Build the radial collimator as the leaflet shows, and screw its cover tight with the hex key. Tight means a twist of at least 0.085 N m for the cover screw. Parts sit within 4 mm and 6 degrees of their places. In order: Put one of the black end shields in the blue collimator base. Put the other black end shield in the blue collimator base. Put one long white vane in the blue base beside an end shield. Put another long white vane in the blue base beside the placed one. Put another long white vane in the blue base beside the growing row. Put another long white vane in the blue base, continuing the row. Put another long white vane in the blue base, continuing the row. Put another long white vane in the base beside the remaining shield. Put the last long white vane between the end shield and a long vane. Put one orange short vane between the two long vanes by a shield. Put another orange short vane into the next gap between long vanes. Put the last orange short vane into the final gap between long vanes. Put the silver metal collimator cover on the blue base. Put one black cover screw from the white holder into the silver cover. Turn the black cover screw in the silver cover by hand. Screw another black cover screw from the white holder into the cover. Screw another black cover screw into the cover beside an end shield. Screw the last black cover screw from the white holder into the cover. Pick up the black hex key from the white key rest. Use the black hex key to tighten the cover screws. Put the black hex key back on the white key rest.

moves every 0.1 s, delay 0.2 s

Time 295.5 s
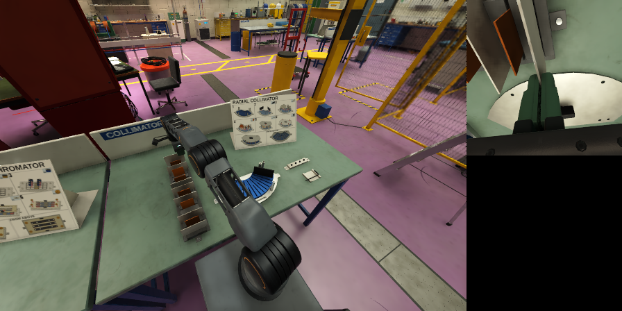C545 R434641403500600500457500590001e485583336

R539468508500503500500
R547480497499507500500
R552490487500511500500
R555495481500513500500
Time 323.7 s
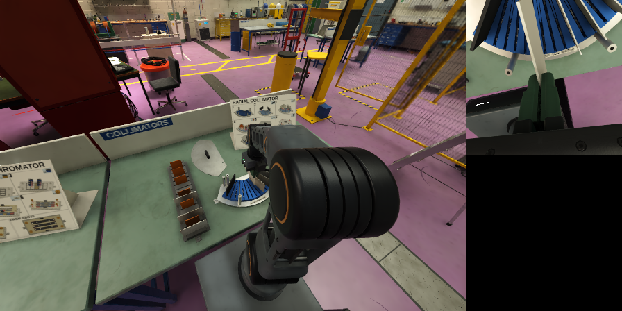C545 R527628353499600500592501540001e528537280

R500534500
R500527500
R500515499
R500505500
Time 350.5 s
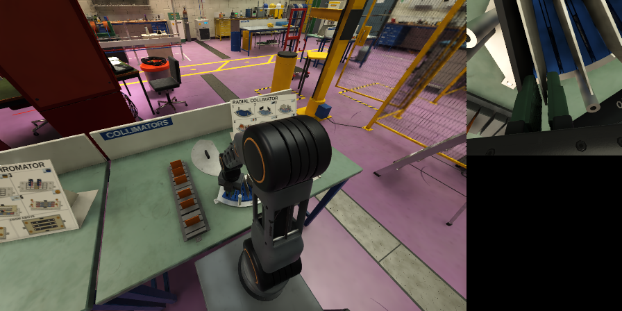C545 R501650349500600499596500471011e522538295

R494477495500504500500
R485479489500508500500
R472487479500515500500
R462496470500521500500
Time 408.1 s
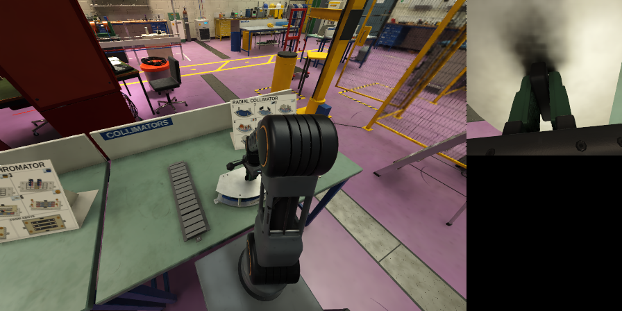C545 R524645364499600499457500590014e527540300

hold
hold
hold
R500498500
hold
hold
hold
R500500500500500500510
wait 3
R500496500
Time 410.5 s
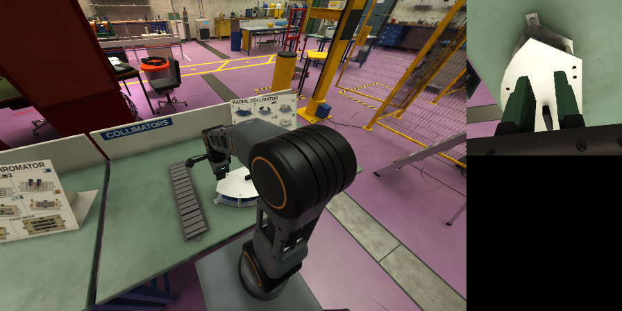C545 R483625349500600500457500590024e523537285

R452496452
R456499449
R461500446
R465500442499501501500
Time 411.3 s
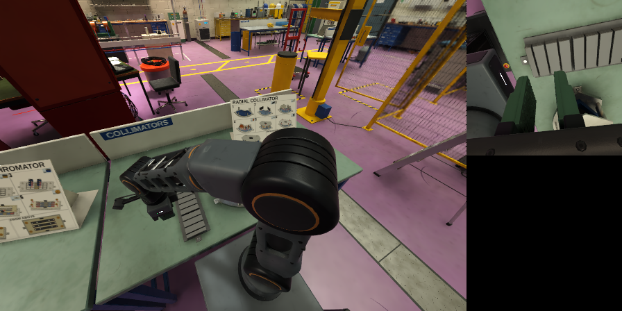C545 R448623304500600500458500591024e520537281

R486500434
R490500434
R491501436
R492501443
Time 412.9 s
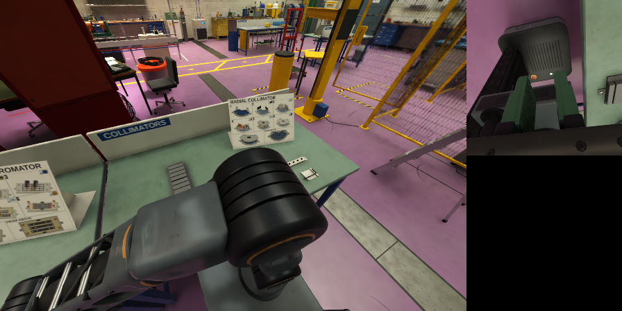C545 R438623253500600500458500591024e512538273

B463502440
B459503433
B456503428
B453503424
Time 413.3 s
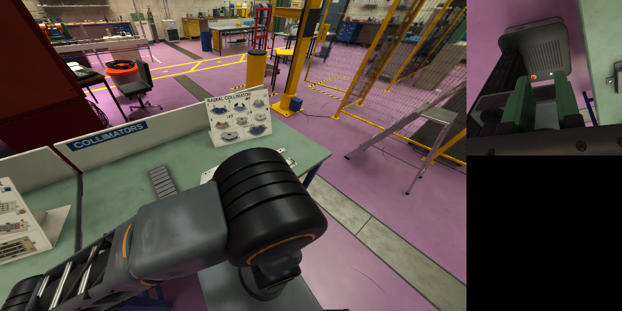C545 R438623253500600500458500591024e513538273

B451504423
B452504422
R500500501500501500500 B453504424
B454503428
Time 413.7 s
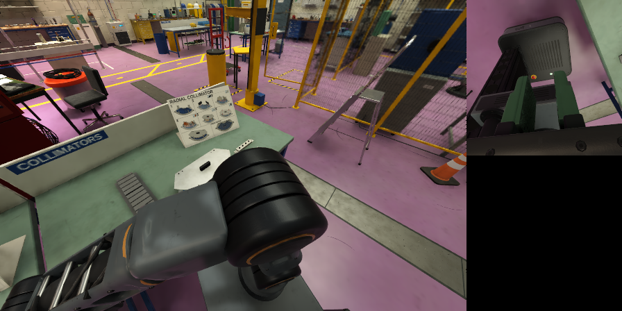C545 R438623253500600500458500591024e513538273

B457503433
B462503439
B467502446
B472502456
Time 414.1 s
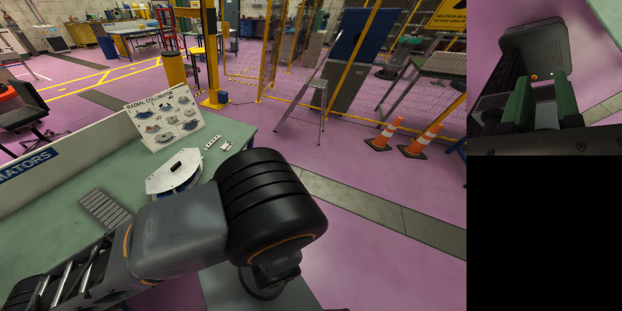C545 R438623253500600500459500591024e513538274

R500500499 B478501466
B484501477
R500500500500499500500 B492501488
B501501493
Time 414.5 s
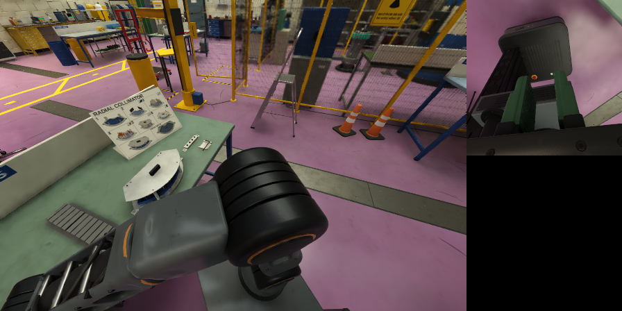C545 R438623253500600500459500591024e512538274

B511501488
R499500501 B523500476
B534499462
B545498451
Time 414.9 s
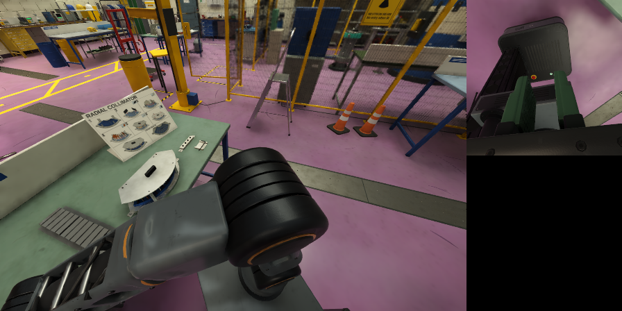C545 R438623253500600500458500591024e511538277

B553497444
R500500502 B559497439
B563496435
B566496433
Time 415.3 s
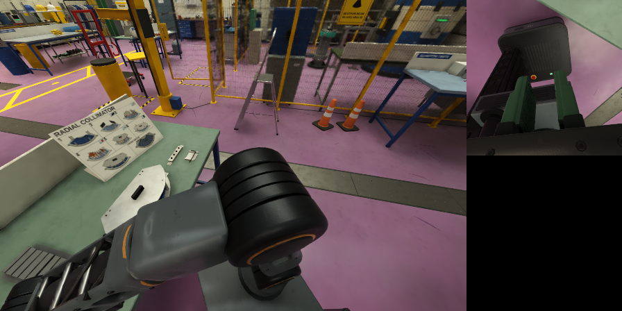C545 R438623253500600500458500591024e511538278

B565496434
B562496438
B557496443
B551497451
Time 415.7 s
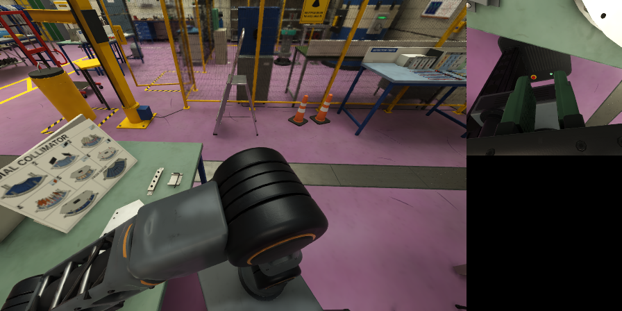C545 R438623253500600500458500591024e511538278

B541498462
B531498472
R501499498 B519499483
B508499495
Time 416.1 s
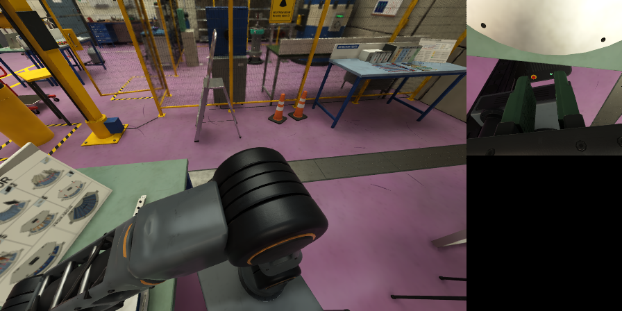C545 R438623253500600500458500591024e511538275

hold
R501500498
hold
hold
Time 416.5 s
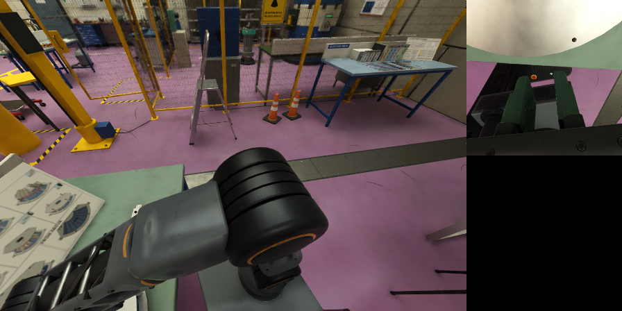C545 R438623253500600500458500591024e512538275

R499501502500501500494 B500500500
R494504511500504500500
R487508521500508500500
R480512532500512500500
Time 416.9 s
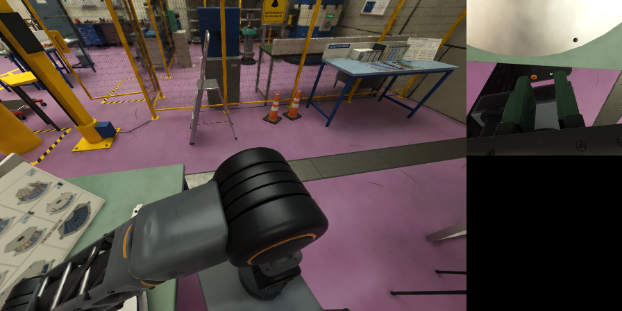C545 R437624254500600500459500591024e511539275

R475515539500514500500
R474517542500515500500
R474517542501516501500
R474518542501516501500
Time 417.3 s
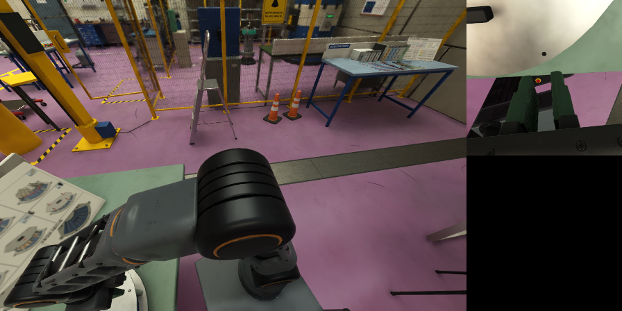C545 R428629268501600499476501597018e501541277

R474519542500515500500
R474521541500514500500
R475522541501513501500
R475523540501512501500
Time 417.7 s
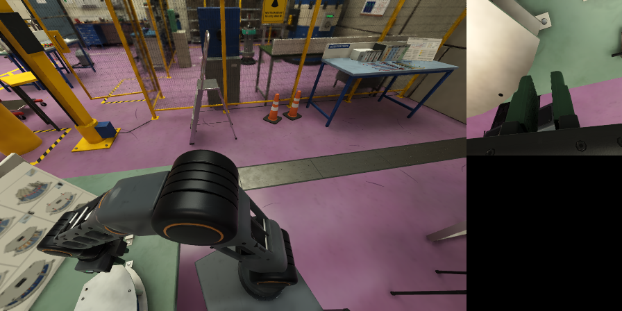C545 R417637286501600499499501600018e489547282

R476524539500511501500
R480527532500510500500
R485528523501508500500
R492527513
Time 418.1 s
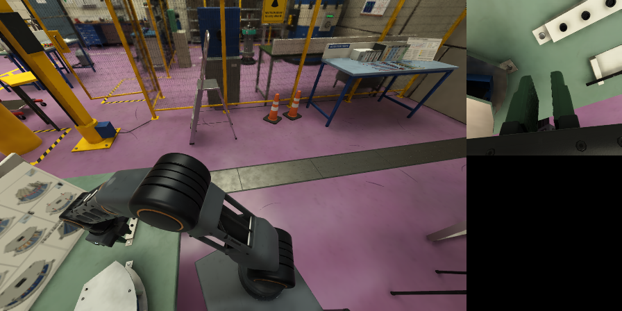C545 R406648302500600499517501599018e477556290

R497523506
R499513501500500501500
hold
hold
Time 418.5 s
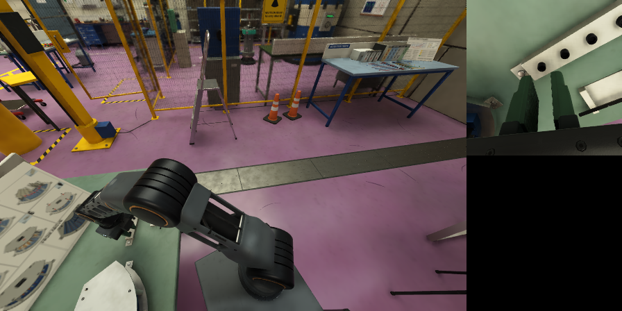C545 R403658307500600500522500598018e472562292

R500500500
R499501500
R496505500
R494509501
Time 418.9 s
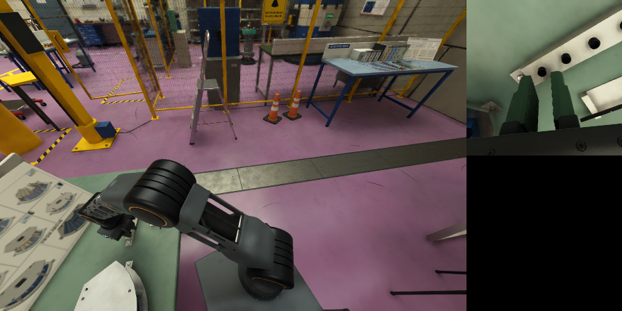C545 R403659307500600500522500598018e472562292

R495511501
R498510500500500500482
hold
R500502500
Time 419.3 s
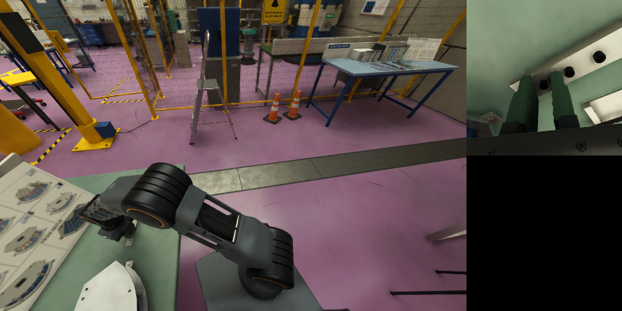C545 R401663307500600500522500598018e469565292

hold
hold
hold
R500498500
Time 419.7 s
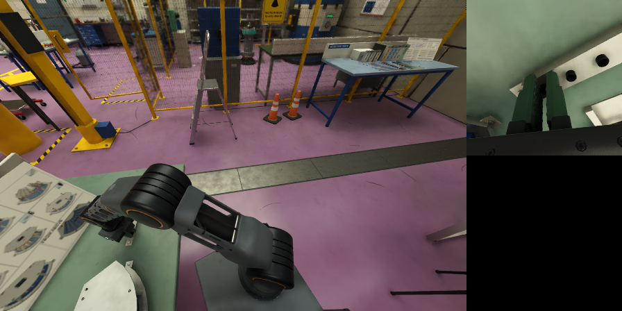C545 R401663307500600500522500598008e469565292

R500488500
R500476499500498500500
R501470495500486500500
R501470490500472500500
R501468486500461499500
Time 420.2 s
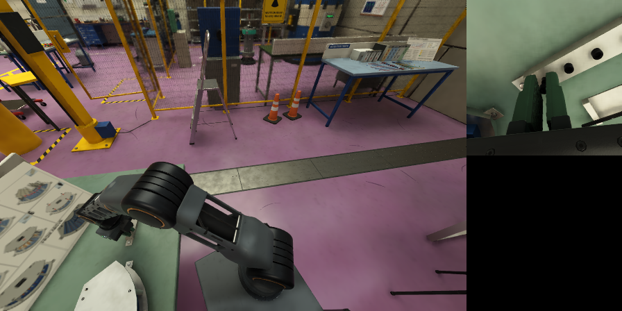C545 R401657307500600500518500598008e472561291

R501466483501454499500
R502467480501450500500
R502471476500449500500
R502476469500449499500
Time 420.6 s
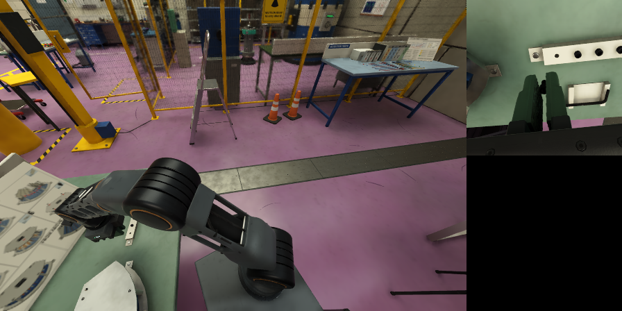C545 R401642300500600500458500591008e478555287

R503482461500450499500
R505490453500450500500
R505496448500451500500
R505500446500451500500
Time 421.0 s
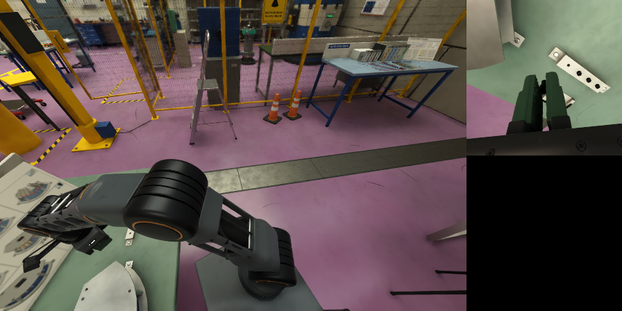C545 R403633286500600500407500536008e482551280

R504500446500451500500
R505500446500451500500
R505500446500452499500
R505500445500452499500
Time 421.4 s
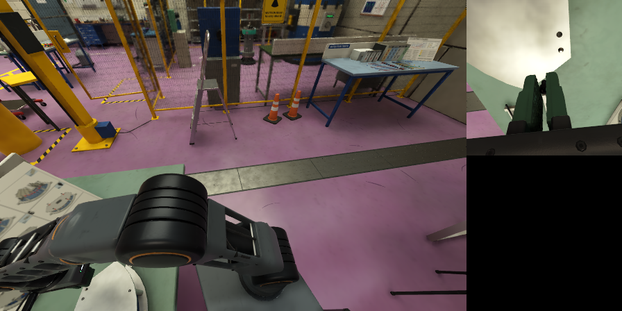C545 R405633262500600501407500463008e483551272

R505500446499451500500
R505500446499451500500
R505500446500452500500
R504501448500454500500
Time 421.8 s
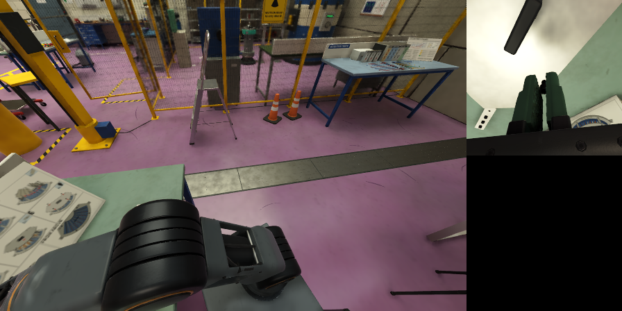C545 R408633238500600500456500410008e482553263

R504502453500458500500
R503506466500469500500
R502511480499481500500
R501516492499492500500
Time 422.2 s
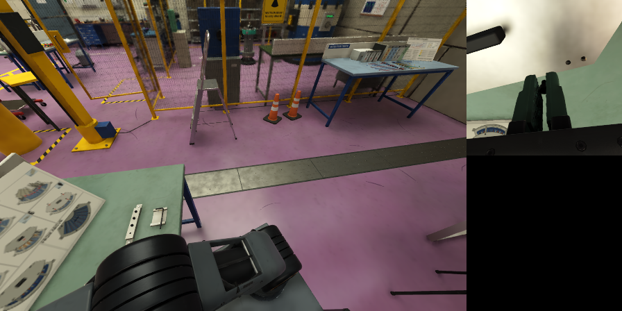C545 R410633217500600501520501402008e481558254

R500517498500498500500
R500511500
hold
hold
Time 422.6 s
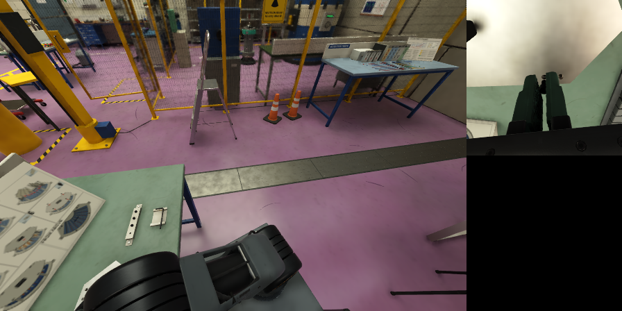C545 R410640214500600500531500405008e479560252

hold
R500500500
R499502500
R497503500
R496504500
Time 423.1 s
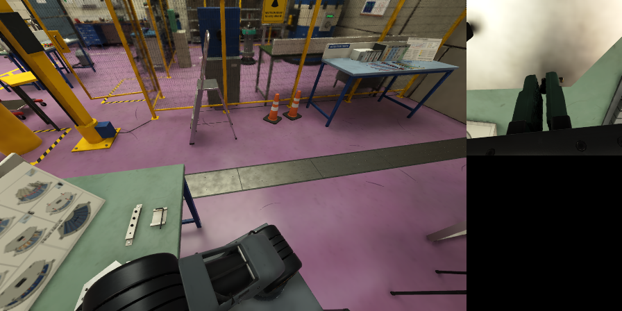C545 R410640214500600500531500405008e479560252

R497503499
R498503499
R499504500
R500504500
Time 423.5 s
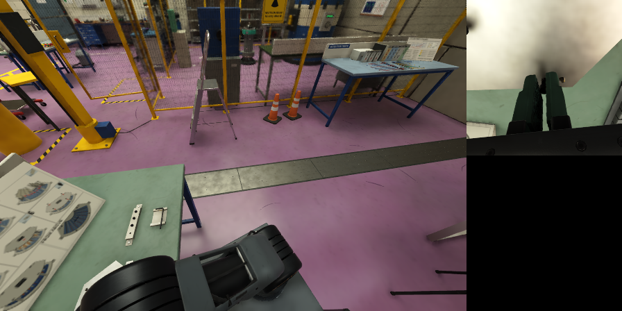C545 R409642213500600500531500405008e478561251

R500504500
R500504500
R500504501
R500504500
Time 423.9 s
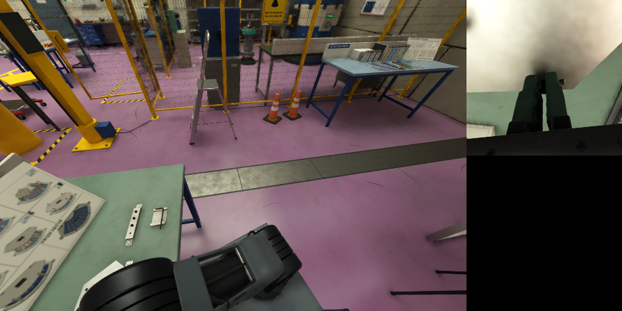C545 R409644213500600500531500405009e477562251

R500504500
R500500500
hold
hold
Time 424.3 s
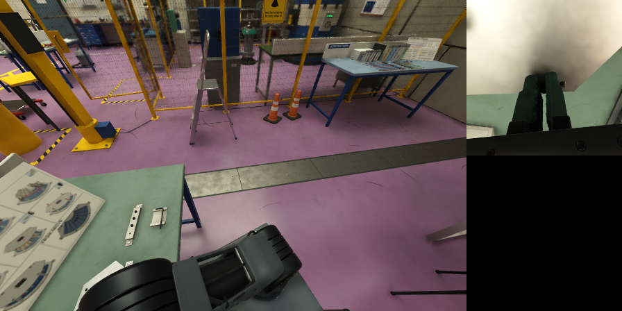C545 R408644213500600500531500405008e477562251

hold
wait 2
R500500500499523500500
R500500500499546500500
R500500500499555500500
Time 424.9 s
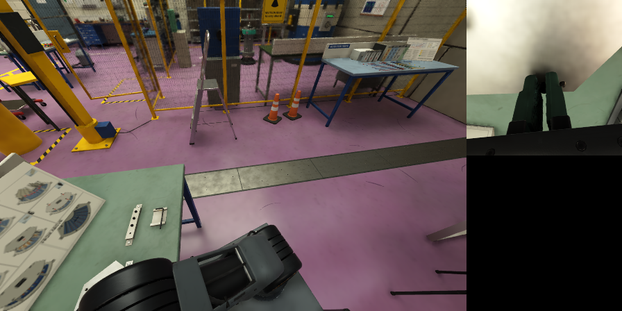C545 R409644213500600500527500404008e477562251

R500500500499555500500
R500500500500556500500
R500500500500556500500
R500500499499556500500
